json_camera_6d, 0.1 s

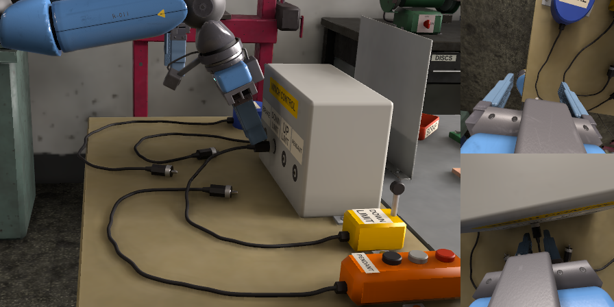R 39 -36 1050, 37 85 38, 18 33 -93, 27. L -116 -183 1338, -5 94 33, 20 33 -92, 94. Base. Camera 1250, 5 -94 -33
{"right": {"position": [0.039, -0.036, 1.050], "rotation": [0.909, -0.415, 0.027, 0.180, 0.333, -0.925], "gripper": 0.027}, "left": {"position": [-0.116, -0.183, 1.338], "rotation": [0.978, -0.022, 0.209, 0.204, 0.329, -0.922], "gripper": 0.094}, "base": [0.000, 0.000, 0.000]}

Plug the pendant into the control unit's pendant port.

{"right": {"position": [0.024, -0.043, 1.029], "rotation": [0.919, -0.394, -0.031, 0.111, 0.334, -0.936], "gripper": 0.027}, "left": {"position": [-0.117, -0.184, 1.338], "rotation": [0.978, -0.024, 0.208, 0.204, 0.329, -0.922], "gripper": 0.094}, "base": [0.000, 0.000, 0.000]}
